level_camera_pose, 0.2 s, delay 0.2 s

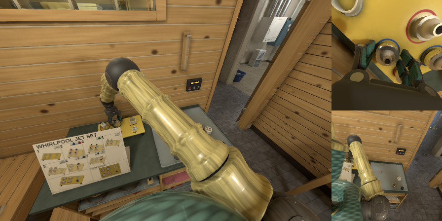R -418 671 651, 0 100 0, -54 0 -84, 67. Base. Head -22 40. Camera 754, 0 64 77, 100 0 0
R395668413500600500446500416067 B500500500 E500500

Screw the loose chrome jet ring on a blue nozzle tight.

R395668412500600500454500411067 E501500
